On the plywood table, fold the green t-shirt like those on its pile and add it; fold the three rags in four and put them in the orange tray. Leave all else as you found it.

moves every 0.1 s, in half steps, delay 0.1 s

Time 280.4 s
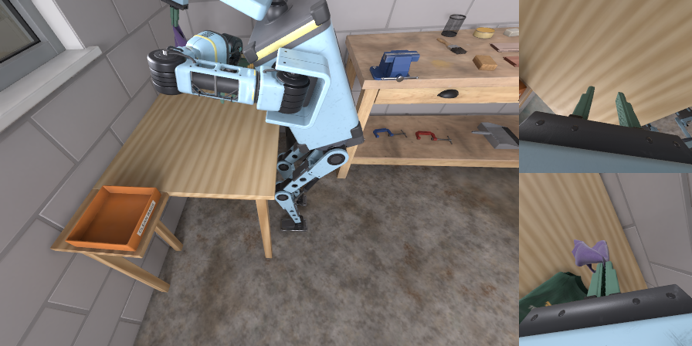C551 R390581549464593499412466533003e477560576 L453632458477597487584526548040e431568397

R505460437503490512500e497480488
R507462436504488509500
R511466436503488507500
R514468433504490509500
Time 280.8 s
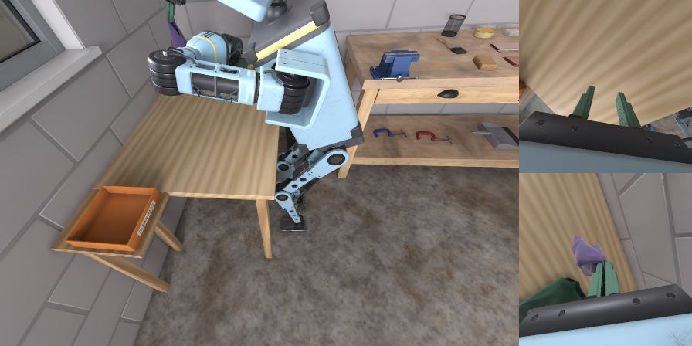C551 R391573536457590498412459525003e476556573 L453632458477597487584526548040e431568397

R517474434505490507500
R517474434505490507500
R515480441503490507500
R515486450502492505500
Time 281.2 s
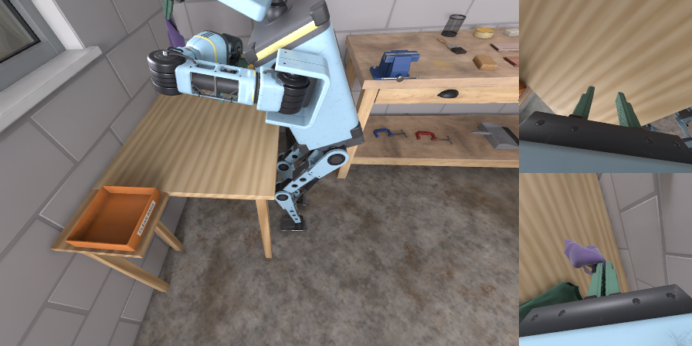C551 R395567521452588498413453517003e475552570 L453632458477597487584526548040e431568397

R512490462502494504500
R508494473
R502496486501498502500
hold
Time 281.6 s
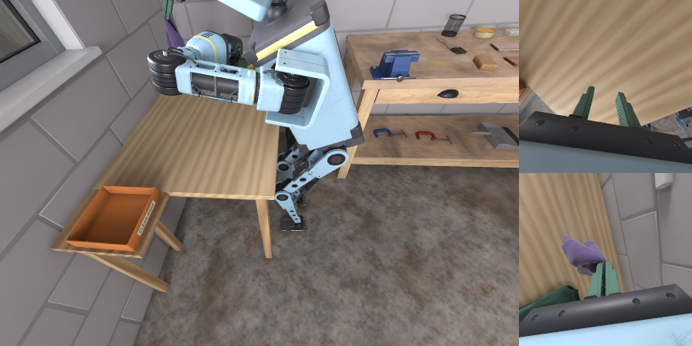C551 R397565514450587497414451513003e474550567 L453632458477597487584526548040e431568397

R500500500
hold
hold
hold
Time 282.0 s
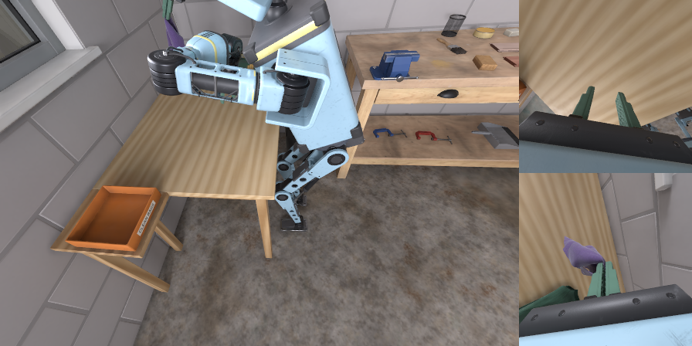C551 R397565514450586497414451513003e473550567 L453632458477597487584526548040e431568397

hold
hold
hold
hold
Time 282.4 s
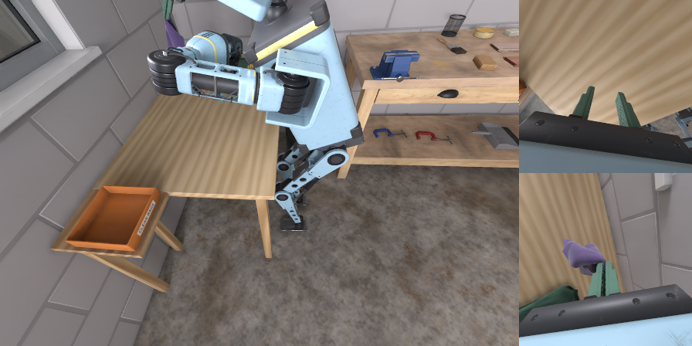C551 R397565514450587497414451513003e473550567 L453632458477597487584526548040e431568397

hold
hold
hold
hold
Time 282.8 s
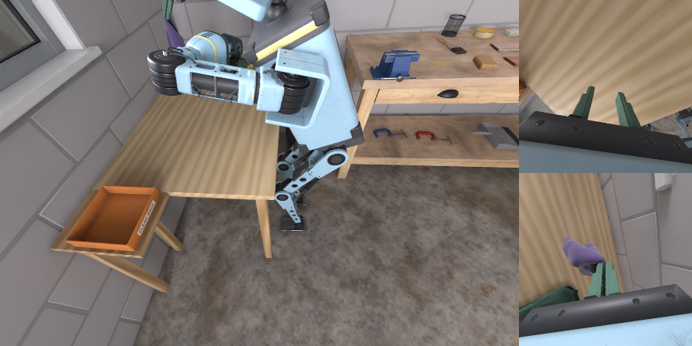C551 R397565514450587497414451513003e473550567 L453632458477597487584526548040e431568397

hold
hold
hold
hold
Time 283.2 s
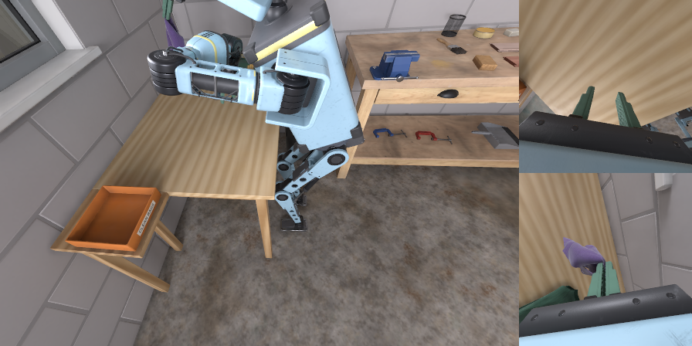C551 R397565514450587497414451513003e473550567 L453632458477597487584526548040e431568397

hold
hold
hold
hold
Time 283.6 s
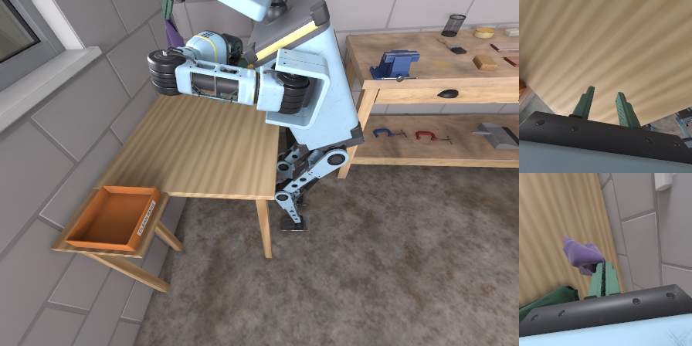C551 R397565514450587497414451513003e473550567 L453632458477597487584526548040e431568397

hold
hold
hold
hold
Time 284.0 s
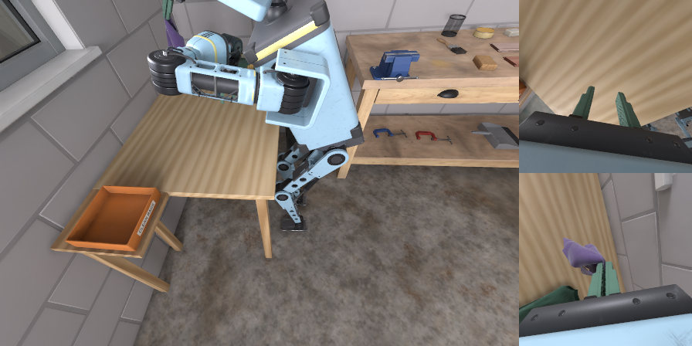C551 R397565514450587497414451513003e473550567 L453632458477597487584526548040e431568397

hold
hold
hold
hold
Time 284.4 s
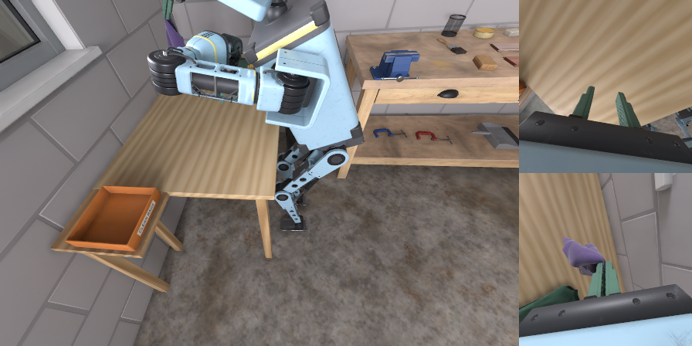C551 R397565514450587497414451513003e473550567 L453632458477597487584526548040e431568397

hold
hold
hold
hold
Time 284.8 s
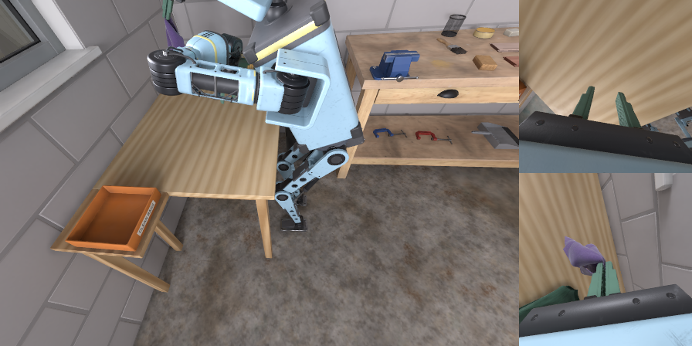C551 R397565514450587497414451513003e473550567 L453632458477597487584526548040e431568397

hold
hold
hold
hold
R500500500500504500500 L488500492507506501500
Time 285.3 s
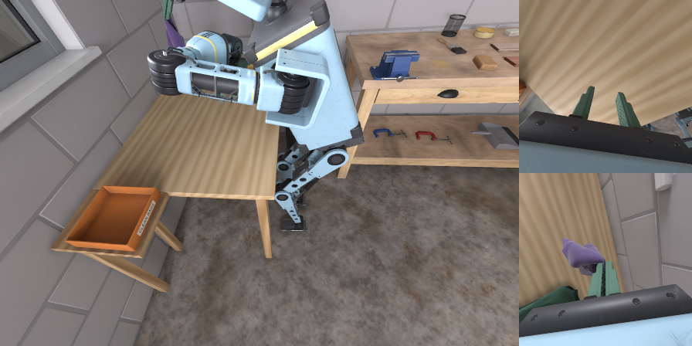C551 R397565514450587497414451513003e473550567 L453632458477597487584526548040e431568397

R500500500499508498500 L473498483513510501503
R501500497499512498500 L459498477519516503500
R502498499497514497500 L449498474523520503504
R503498501497516497500 L446498478526522504500
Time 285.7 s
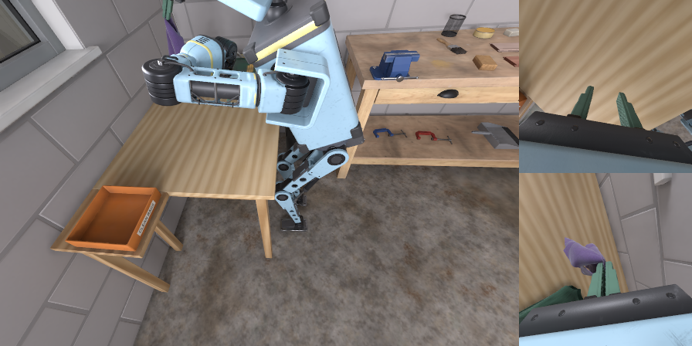C551 R397565513451587499414452519003e473549566 L447631454476597499587522543044e431569387

R501500502497516497500 L448498481528522503500
R500502500497516497500e501488493 L450498485528522503500
R502500499497516497500 L450498487528522503503
R502498499497516499500 L452498490526522504500
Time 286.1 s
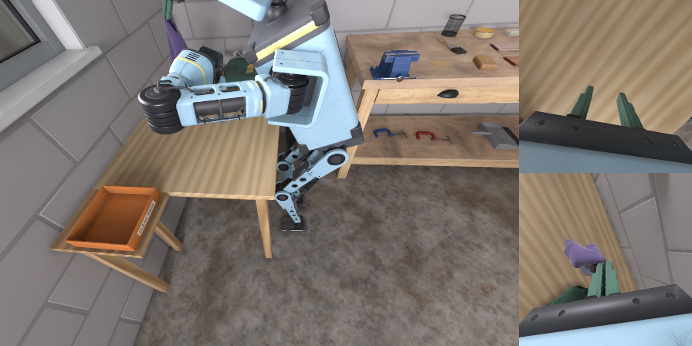C551 R397565514453588503416454530003e473548565 L436631450476594523593516532047e434575365

R502500499497516499500 L453500492526520504500
R502500499497516497500 L454498494526520504500e531526436
R502500499497516497500 L455498496528522503503e531524447
R502500499497516497500 L455498498528522503500
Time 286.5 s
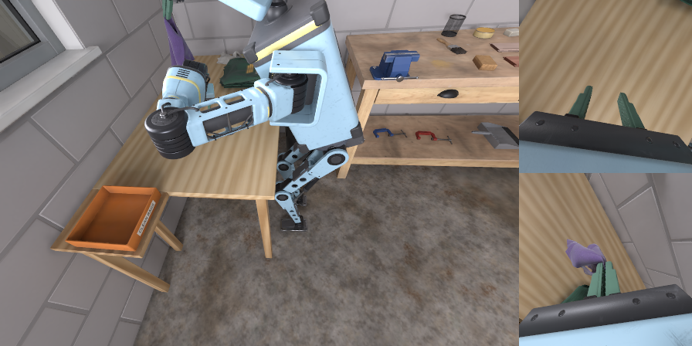C551 R398565514455589506420456541003e472546563 L426631449479587544597514520050e440582349

R503500501497516497500 L458498499528522503500
R503500501497516497500 L461500500528516503500
R503500501497516497500 L461500502529510502500
R502500499497516499500 L462498508532506499500
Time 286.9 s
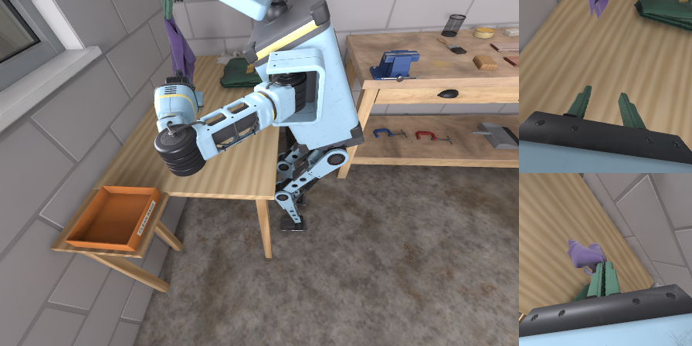C551 R398565514457590509425459552003e472545561 L417630449485575564599512509050e446588340

R502500499497516499500 L463498514534504498503
R502500499497516497500 L463498521535502500500
R504500500497516497500 L465500524534500498500
R504500500497516499500 L466500532534500498500
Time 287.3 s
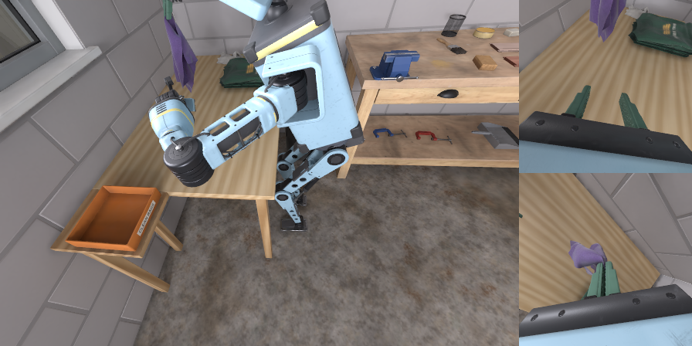C551 R399565513460591512431462562003e471544560 L409630452487557581599509509053e448596338

R504500500496518500500 L466500537534502498500
R503500501495518498500 L468500541534502498500
R502500499497516497500 L469500544534500498503
R504500498497516499500 L470500550534500498500
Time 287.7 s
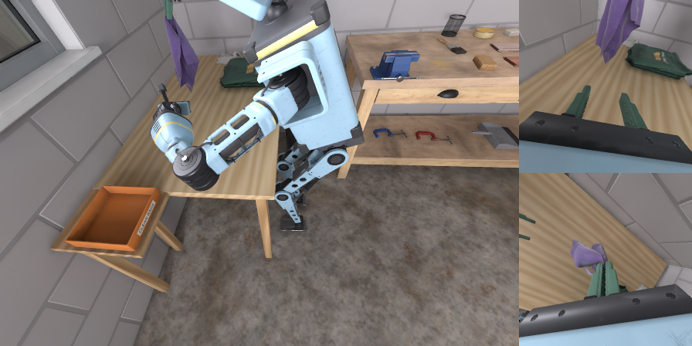C551 R400565514463592514439465571003e470544559 L401630460490535593599505509055e448609343

R504498498497516499500 L472500551534500498500
R504498500497514499500 L475500548530500500500
R504500500497512499500 L481500541526500499500
R504500500497510499500 L486498532520500500500
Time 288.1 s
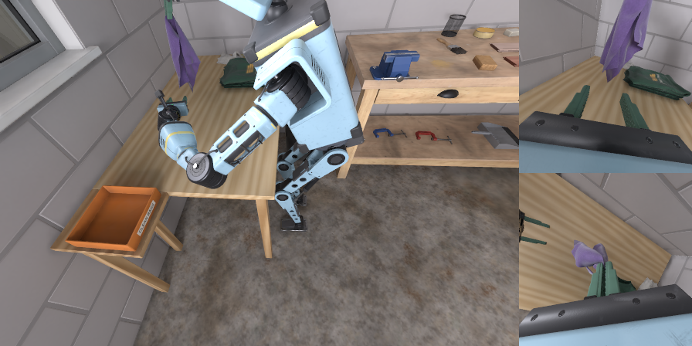C551 R401565513465592516447466578003e470543557 L396630471490512599600501509056e449625355

R502500499499508498500 L491500524513500501500
L494500511506500499500
L499502503502500499500
L500498500
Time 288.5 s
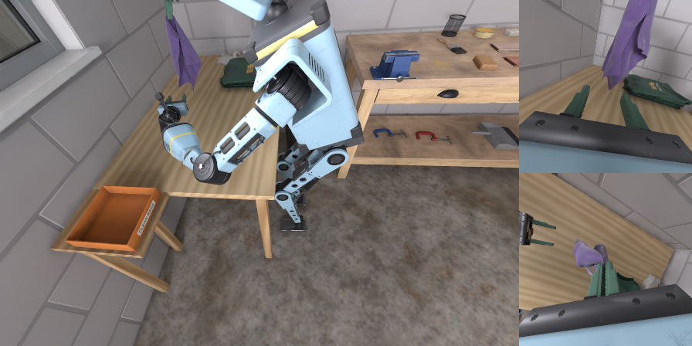C551 R401565513467593517451467581003e469543556 L394630475491504600600500509056e450633363

hold
hold
hold
hold
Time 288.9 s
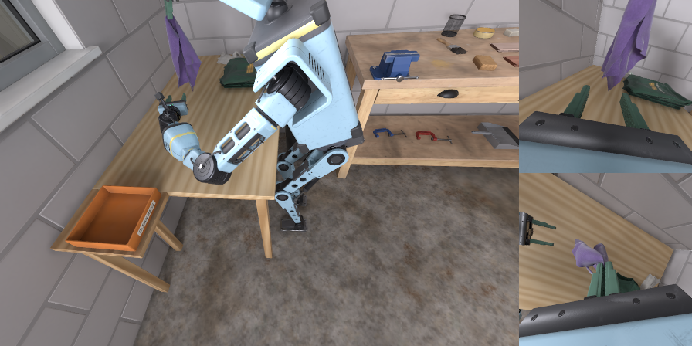C551 R401565513467593517451467581003e469543556 L394630475491504600600500509056e450633363

hold
hold
hold
hold
L497500512500502500500
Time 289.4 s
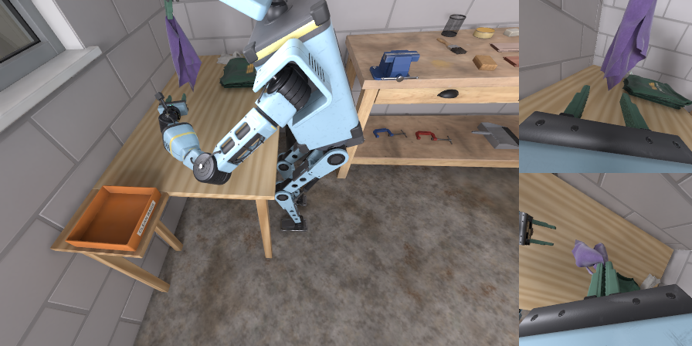C551 R401565513467593517451467581003e469543556 L394629475491504600600500509056e450633363

L496498526500504500495
L494498540500508500500
L492498547500510500496
R500500500498500501500 L494498551500510500500
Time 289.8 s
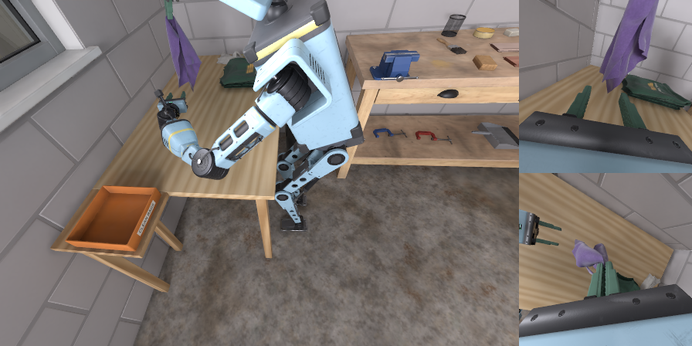C551 R401565513467593517451467581003e469543556 L393629481495504600600500505047e448632368

L495498553500510500500
L497498554
L498498551500502500500
L501500543
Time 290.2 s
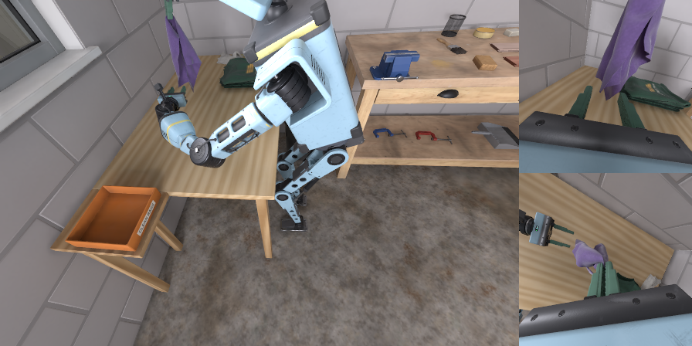C551 R401565513467593517451468581003e470543557 L392629493501503600600500499047e444631380

R500500500 L502500539500500500497
L500500530
L500500520
L500500509
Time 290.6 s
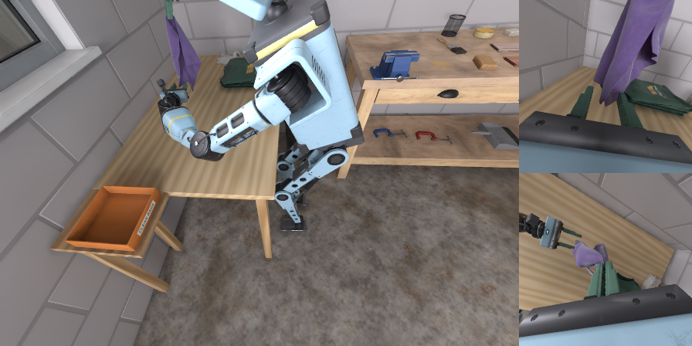C551 R401565513466593517451468581003e470543557 L392629500501503600600500499044e443630388

hold
hold
L500498500500500500460
L500500500500500500460
L500500500500500500460
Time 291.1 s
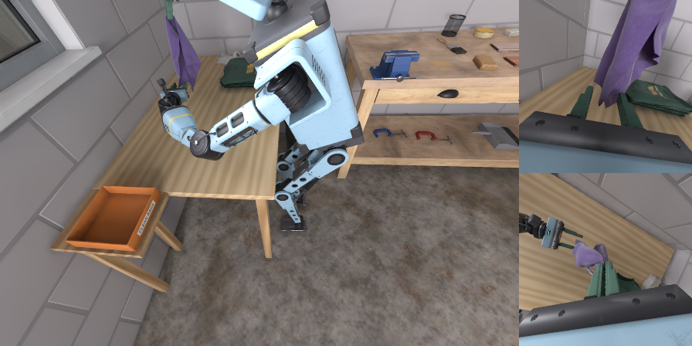C551 R401565513466593517451468581003e470543557 L392628501501503600600500499044e443630389

hold
hold
hold
L500500500500500500470
hold
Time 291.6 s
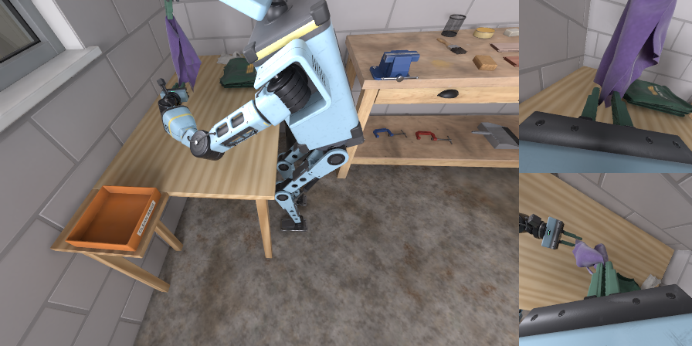C551 R401565513466593517451468581003e470543557 L392629501501503600600500499016e443630389

hold
hold
hold
hold
